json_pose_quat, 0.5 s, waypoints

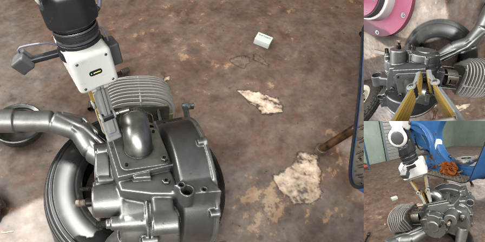R 416 -222 328, -17 -21 -96, 88 41 -25, 13. Camera 24 -275 871, 60 -11 -79, -4 -99 10
{"arm": {"position": [0.416, -0.222, 0.328], "rotation": [0.018, -0.525, -0.840, 0.135], "gripper": 0.013}}

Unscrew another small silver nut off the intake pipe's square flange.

{"arm": {"position": [0.407, -0.217, 0.336], "rotation": [0.029, -0.484, -0.867, 0.116], "gripper": 0.007}}
